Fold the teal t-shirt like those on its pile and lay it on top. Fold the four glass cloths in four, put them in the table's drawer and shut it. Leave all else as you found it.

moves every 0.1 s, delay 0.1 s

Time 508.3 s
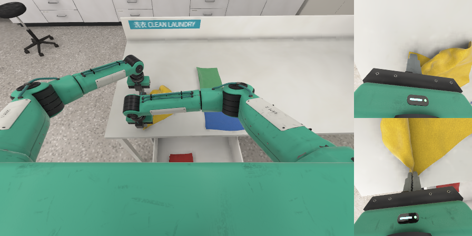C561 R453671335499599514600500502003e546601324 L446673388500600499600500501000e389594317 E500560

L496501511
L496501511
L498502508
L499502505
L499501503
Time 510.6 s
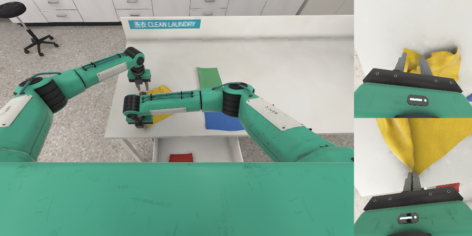C561 R453671335499599514600500502003e546601324 L447667393500600500600500502036e392592320 E500560

L499508495500507500500
L499509495500508500500
L500508495500507500500
L500505496500505500500
L500502498
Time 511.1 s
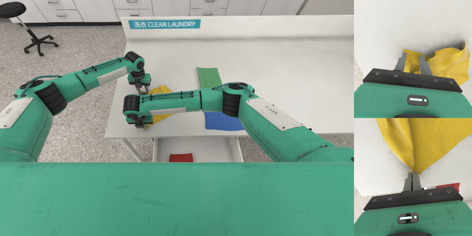C561 R453671335499599514600500502003e546601324 L447671391500600500600500491036e391593319 E500560

hold
hold
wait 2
L501500499
L501502499
L501502498
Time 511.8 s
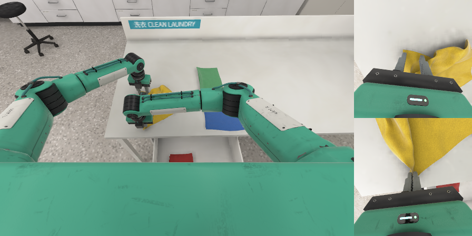C561 R453671335499599514600500502003e546601324 L447673391500600500599500488036e391594318 E500560

L501502498
L500502499
hold
L500502499500500501497
L500502499500500501496
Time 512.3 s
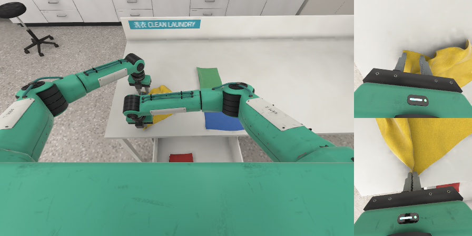C560 R453671335499599514600500502003e546601324 L447673391500600500599500488037e391594319 E500560

hold
L500502498500500500503
hold
hold
L501502499
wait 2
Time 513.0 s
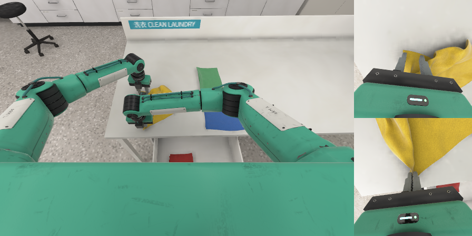C560 R453671335499599514600500502003e546601324 L447673391500600500599500488036e392594319 E500560

L501502499500500501496
hold
L500502498500500500500
L500502498
L500502498500500500496
hold
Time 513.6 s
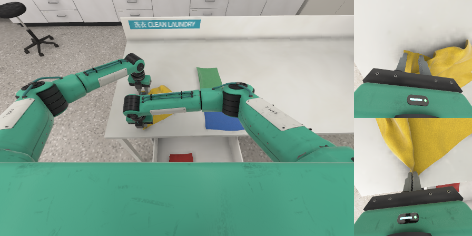C561 R453671335499599514600500502003e546601324 L447673391500600501599500488032e391594318 E500560

hold
hold
L500502499500500501496
hold
hold
hold
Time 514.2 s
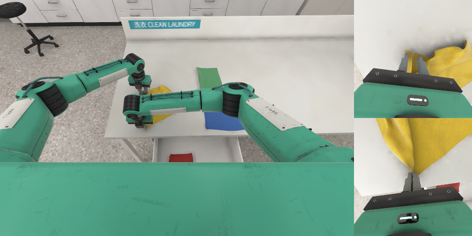C560 R453671335499599514600500502003e546601324 L447673391500600501599500488024e392594319 E500560

L501502498500500500496
hold
hold
hold
L500502499500500501496
hold
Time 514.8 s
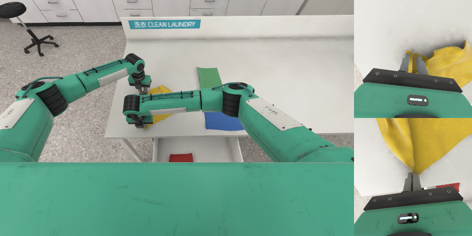C561 R453671335499599514600500502003e546601324 L447673391500600501599500488020e391594318 E500560

hold
hold
L500502498500500500496
hold
hold
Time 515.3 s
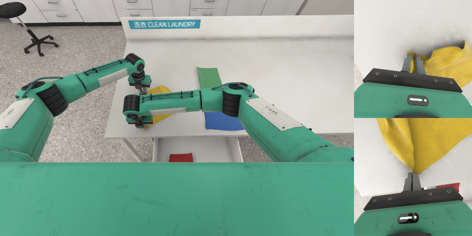C561 R453671335499599514600500502003e546601324 L447673391500600501599500488013e391594318 E500560

hold
L500502499499500500497
L500502498499500500497
L501502498500500501497
hold
hold
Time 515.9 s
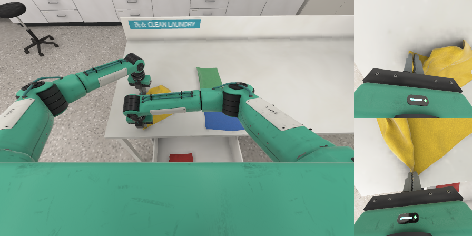C561 R453671335499599514600500502003e546601324 L447673391500600500599500488005e392594319 E500560

hold
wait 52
R501493500 L501494499500499500500
R501485500499500500500 L503486500500498500500
R501478500498500499500 L505476501500498500495
R501475500497500499500 L507469501500497500500
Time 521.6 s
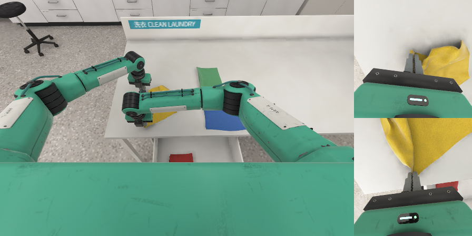C561 R453666335500599513600500502003e547600325 L447669391500600500599500490004e391593318 E500560

R501474499497500500500 L508468502500497500500
R502474499497500500500 L509471501500497500500
R505475500498500500500e504488506 L512472502
R509476500498500500500e508487507 L515473502500498500500
R513475500498500500500 L519475502500498500500e512488510
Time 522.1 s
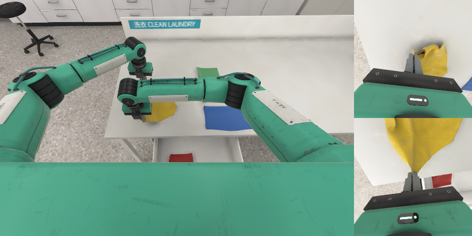C561 R455653336500600508600500502003e548594328 L452653392500600500600500494002e391588321 E500560

R517476501498500500500 L521475502500498500500
R521476501498500500500 L523475501
R523477500 L524477501500498500500
R524477500498500500500 L526478502500498500500
R526478500 L526478502500498500500
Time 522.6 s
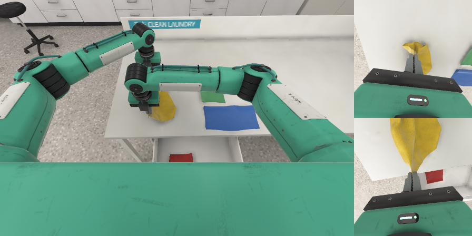C561 R465640336500600504600500502003e557589331 L464640393500600500600500498002e398582326 E500560

R527479500498501500500 L527479502500498500500
R526479500498501500500 L527479502500498500500
R525480500498500499500 L526479501
R525480500 L526480501500499500500
R524481499499500500500 L526481501e523487508
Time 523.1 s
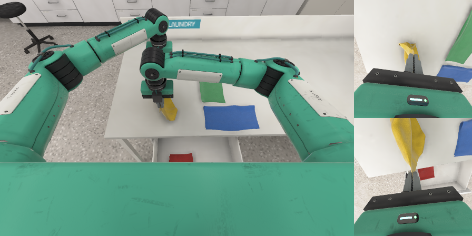C561 R479629337500600501600500501003e570584331 L478629395500600500600500501002e409578331 E500560

R524482499 L526482501501499500500e523488507
R525482500 L526481501
R525483500 L526482501500500500500
R526484500e523488497 L526483501
R527484500e526480497 L526483501
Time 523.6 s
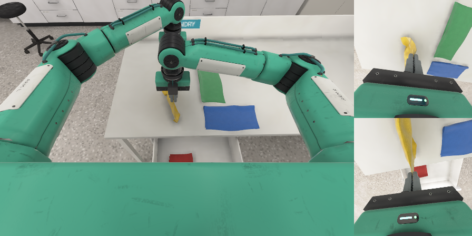C561 R492619337500600500600500502003e583580330 L493620396500600500600500502002e421572334 E500560

R527483499e529475496 L527484500
R527484499e527480494 L528484500
R528485499 L529485500
R528486500 L527486500
R522489500 L521489500
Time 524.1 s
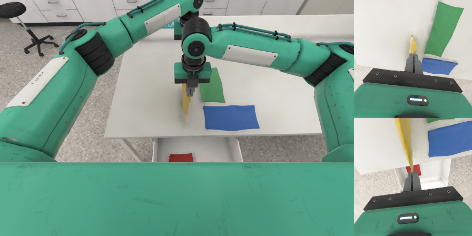C561 R508610338500600500600500501003e598569327 L508611397500600500600500502002e436566336 E500560

R514493499 L514493500
R506496499 L506496499
hold
hold
hold
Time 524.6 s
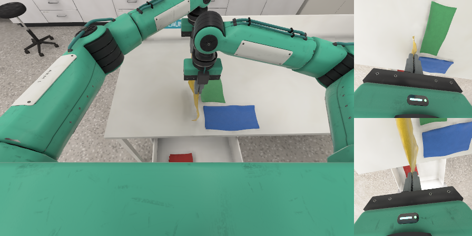C561 R513608338500600500600500501003e604567324 L514609397500600500600500502002e444563336 E500560

hold
L499499498
R498500499 L498499498
hold
hold
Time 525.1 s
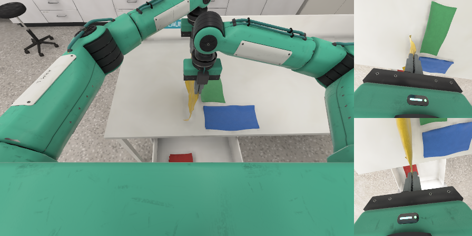C561 R513608338500600500600500501003e604568324 L513609397500600500600500502002e443564336 E500560

hold
hold
hold
hold
hold
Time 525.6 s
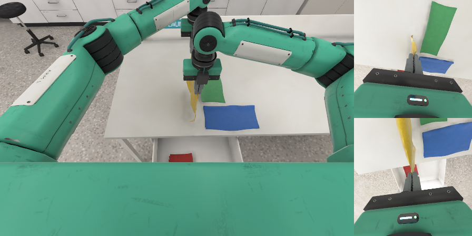C561 R513608338500600500600500501003e604568324 L513609397500600500600500502002e443564336 E500560

hold
hold
hold
hold
hold
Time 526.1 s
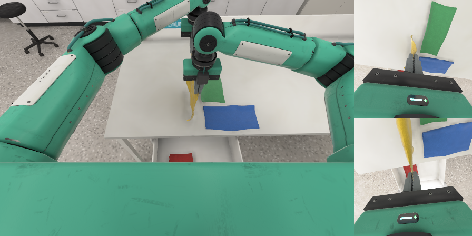C561 R513608338500600500600500501003e604568324 L513609397500600500600500502002e443564336 E500560

hold
hold
hold
hold
hold
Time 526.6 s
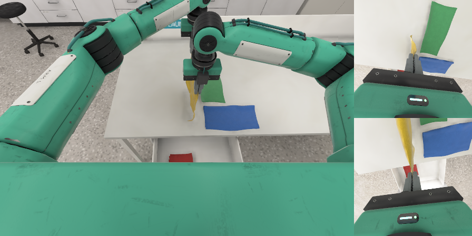C561 R513608338500600500600500501003e604568324 L513609397500600500600500502002e443564336 E500560

hold
hold
hold
hold
hold
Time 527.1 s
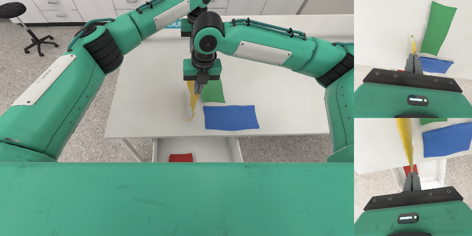C561 R513608338500600500600500501003e604568324 L513609397500600500600500502002e443564336 E500560

hold
hold
hold
hold
hold
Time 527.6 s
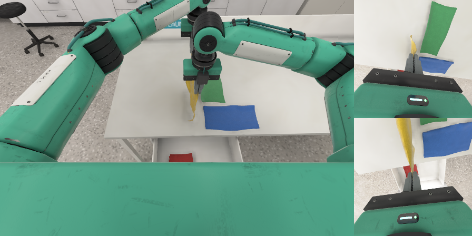C561 R513608338500600500600500501003e604568324 L513609397500600500600500502002e443564336 E500560

hold
hold
hold
hold
hold
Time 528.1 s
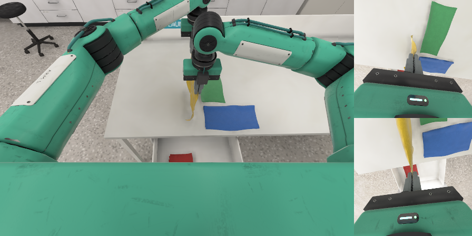C561 R513608338500600500600500501003e604568324 L513609397500600500600500502002e443564336 E500560

hold
hold
hold
hold
hold
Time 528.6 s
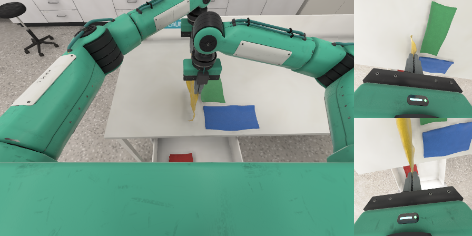C561 R513608338500600500600500501003e604568324 L513609397500600500600500502002e443564336 E500560

R498500498 L498500498
R495505498 L495505499
R491511498 L491510499
R485517498 L485515499
R480521499 L480519499e484509500
R477521499 L477520498
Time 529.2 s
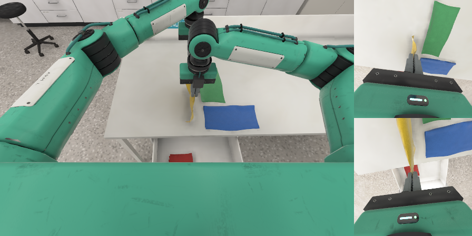C561 R509613338500600500600500501003e601570325 L510613397500600500600500502002e439567336 E500560

R476520498 L476520498
R477520498 L476521498
R477520499 L477520498
R478521499 L478520498
R478521498 L477520498
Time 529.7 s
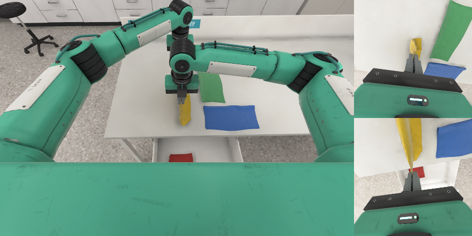C561 R497625338500600500600500501003e590577329 L498625397500600500600500502002e428573335 E500560

R478520499e480509503 L477521498
R478521498 L478520498
R478520499 L478520498
R478520499 L478520499
R478520499 L478521498
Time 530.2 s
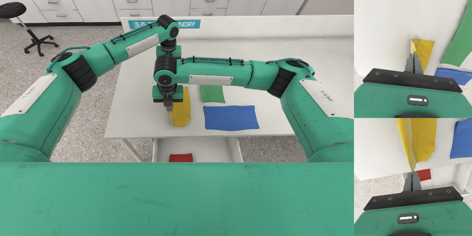C561 R486637337500600500600500501003e578584330 L487636397500600500600500502002e417580332 E500560

R478521498 L478521498
R479521498 L478520498e488507496
R479521498 L478520498
R478520499 L478520499
R479521499e477508498 L479520498
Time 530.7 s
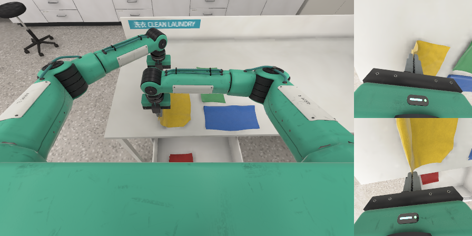C561 R474648337500600500600500501003e566591330 L474648397500600500600500502002e409585329 E500560

R479521499 L478521498
R479520499 L479521499
R479521498 L479521499
R479522499 L479521498
R480521499 L479521498
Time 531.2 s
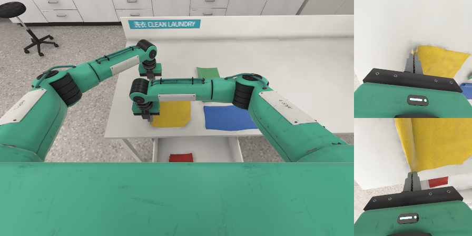C561 R461662337500600500600500501003e553596327 L461662397500600500600500502002e403590325 E500560

R481520498 L480520498
R485516499 L485515498
R490511499 L490510498
R496504499 L496504499
hold
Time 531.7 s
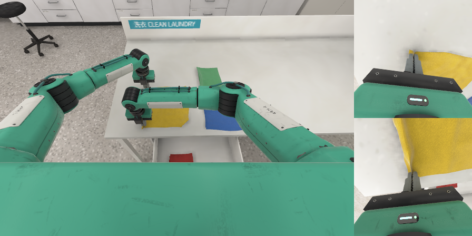C561 R451672337500600500600500501003e543601324 L452672396501600500600499502002e399595321 E500560

L501499499
hold
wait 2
L501498500
R502499500 L502498500
hold
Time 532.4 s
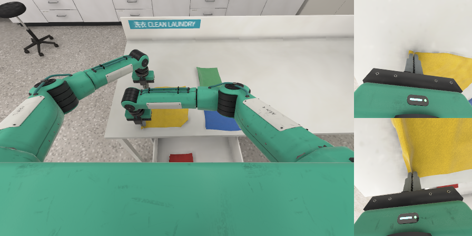C561 R451672337500600500600500501003e543601324 L451672396500600500600500502002e399595321 E500560

hold
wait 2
R501500499 L501500499
R501501499 L501501499
R501501499 L501501499
R501501499 L501501499
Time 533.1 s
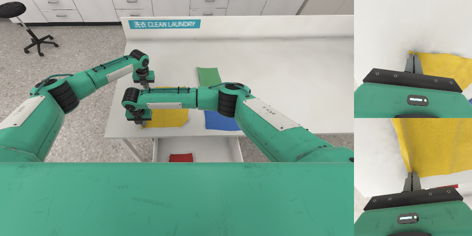C561 R451672337500600500600500501003e543601324 L452672396500600500600500502002e400595322 E500560

R501501499 L501501498
R501501499 L500502498
hold
hold
R500501499500500500510 L500502498499500501510
R498501499500500500506 L498502498500500501506
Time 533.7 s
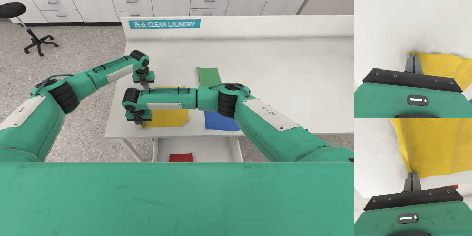C560 R451673337500600501600500501003e542602324 L451673397501600500600499502002e400595322 E500560

R497501499499500500508 L497501499500500500505
R497500499 L496501498
R497500499500499500507 L496502498500500500511
R497501499 L497501498
R497501499500500500506 L497501498500500500507
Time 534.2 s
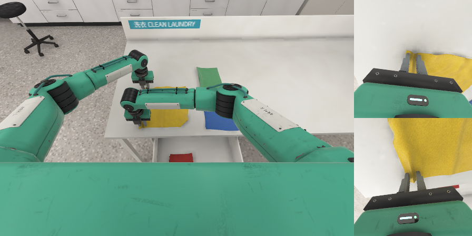C561 R449673337500600500600500502018e541602323 L450673397501600500600499502018e399595321 E500560

R497500499 L497501499
R497501499500500500507 L497502499499500501506
R497501499 L496501499
R498501499500500500506 L496501498500500500506
R497500499 L496501498
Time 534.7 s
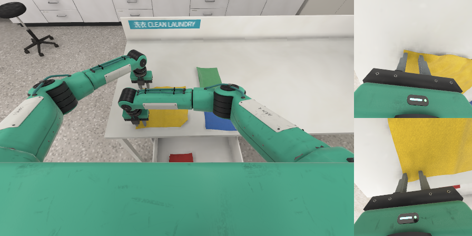C560 R447673337500600500600500502031e538602323 L448673397500600500600500502031e398595321 E500560

hold
R499501498
hold
hold
R501493499 L499494499
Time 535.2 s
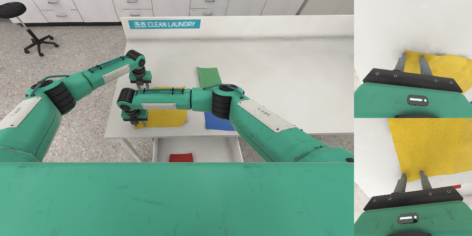C561 R446673337500600500600500502037e537602323 L447673397501600500600499502036e397595321 E500560

R501485499 L500486499
R502482499 L502482499500500501500
R505483498501500501500 L506483498
R514487500 L514487498
R523491501500500500503 L523491498500500500503
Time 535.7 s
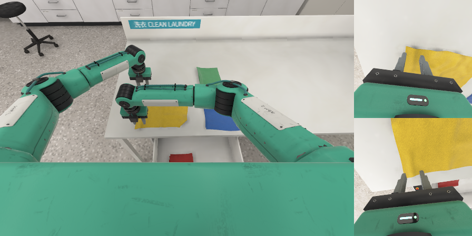C561 R448666337500600501600500502037e540599324 L449666396500600500600500502037e396593321 E500560

R530494501e527496506 L529495498
R533495501 L533496498
R532497501 L532497498
R529499500 L530498498e524499508
R528502500 L528501498e524499507
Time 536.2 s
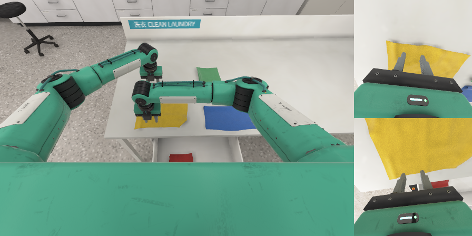C561 R462664338500600500600500502040e555598327 L463664396500600500600500502040e404593324 E500560

R526504501 L526503498
R520505500 L520504498
R513504500 L514503499
R506502499 L507501499
R502500499
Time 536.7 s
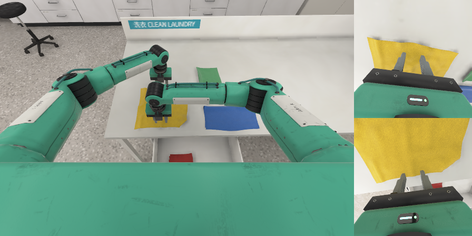C561 R474666339500600500600500502040e566599326 L475666395500600500600500502040e414594327 E500560

hold
hold
hold
R501503500 L500502500
R500506500500501500500 L501505501
R500510501 L501509502500501500500
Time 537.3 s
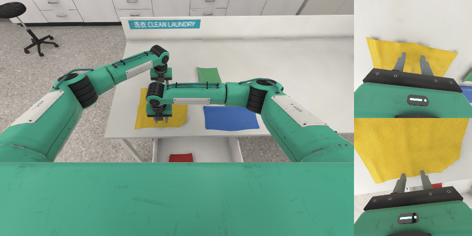C561 R475667339500600500600500502040e567599326 L475667396500600500600500502040e415594327 E500560

R500512501 L501511502
R500510501 L501509501
R500506501500500500500 L500506501
L500502500
R500500499
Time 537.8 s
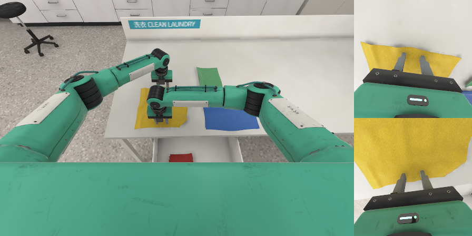C561 R475672340500600500600500501040e566602324 L475672397500600500600500501040e418596326 E500560

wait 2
L500499499
R500500499 L500500499
R500502499 L500501499
R500502499 L501502499
R501502499 L501502498
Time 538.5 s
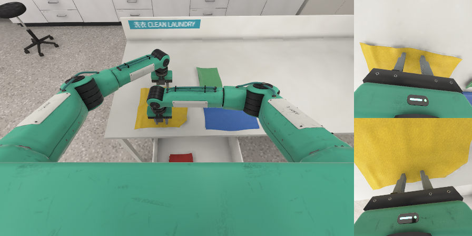C561 R474673340500600500600500501040e566602324 L475673397500600500600500501040e418596326 E500560

R501502499 L500503498
R501503499
L500502498
R501502499
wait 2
R501502499500501500495 L500502498500500500496
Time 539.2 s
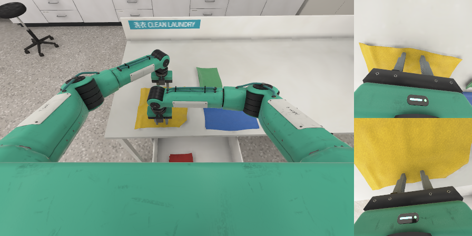C560 R474674340500600500600500501040e566602324 L476673398500600500600500501040e419597327 E500560

hold
hold
hold
R500502499500500500496 L500502499499500500495
hold
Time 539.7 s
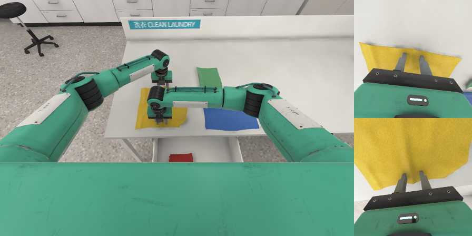C560 R474674340500600500600500500035e566602324 L476673398500600500600500501036e418597326 E500560

hold
hold
R501502499500500500495 L500502498500500501496
hold
hold
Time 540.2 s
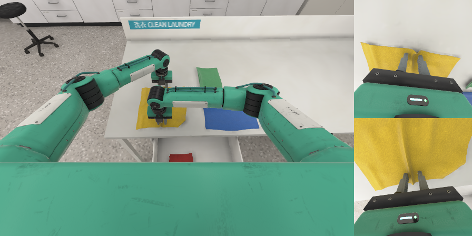C560 R474674340500600500600500500027e566602324 L476673398500600500600500501027e419597327 E500560

hold
hold
hold
hold
L500503498
hold
hold
L500502498
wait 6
L500503498
hold
L500502498
hold
hold
hold
hold
L500503498
hold
L500502498
hold
hold
hold
hold
L500503498
hold
L500502498
hold
hold
hold
hold
hold
L500503498
hold
L500502498
hold
hold
hold
hold
L500503498
hold
L500502498
hold
R501503499500500499496 L500503498500500500495
R501502499
L499502499
hold
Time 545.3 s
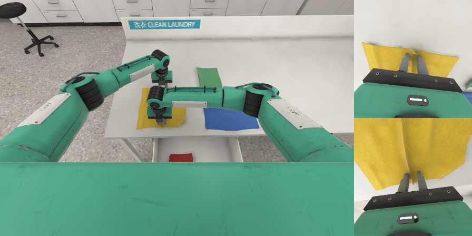C560 R474674340500600500600500500023e565602325 L476673398500600501600500501022e418597326 E500560

R501502499500500500495 L500502498499500500496
L500503498
hold
L500502498
R500502499500500500496 L500502498500500501495
